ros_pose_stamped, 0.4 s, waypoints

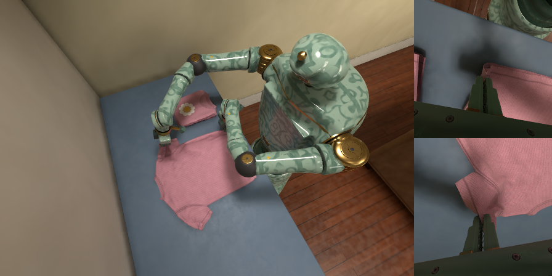R 635 -175 114, 18 -2 -98, 12 99 0, 4. L 305 -158 53, 2 -6 -100, -8 99 -6, 3. Base. Camera 584 297 971, -16 -43 -89, -92 39 -2
right_pose: {position: {x: 0.6349, y: -0.1754, z: 0.1137}, orientation: {x: 0.062, y: 0.994, z: -0.005, w: 0.091}}
right_gripper: {position: 0.0043}
left_pose: {position: {x: 0.3053, y: -0.1585, z: 0.0528}, orientation: {x: -0.042, y: 0.999, z: -0.031, w: 0.007}}
left_gripper: {position: 0.0029}
base: {forward: 0.0000, left: 0.0000, turn_left: 0.000}

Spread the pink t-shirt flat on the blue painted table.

right_pose: {position: {x: 0.6325, y: -0.1306, z: 0.1208}, orientation: {x: -0.002, y: 0.995, z: -0.011, w: 0.103}}
right_gripper: {position: 0.0066}
left_pose: {position: {x: 0.3039, y: -0.1384, z: 0.0600}, orientation: {x: -0.041, y: 0.999, z: -0.032, w: 0.006}}
left_gripper: {position: 0.0058}
base: {forward: 0.0002, left: 0.0000, turn_left: 0.000}
